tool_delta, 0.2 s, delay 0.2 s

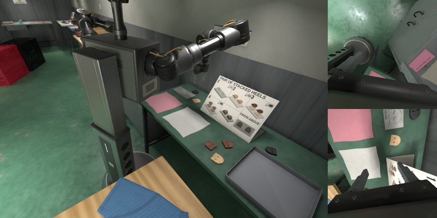R 268 476 1019, 0 100 0, 76 0 65, 82. L -349 483 1303, 0 100 0, 57 0 82, 110. Base. Camera 723, 2 59 81, 100 -3 0

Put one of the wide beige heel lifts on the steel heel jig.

R391509540499500562500 L500500500 B500500500
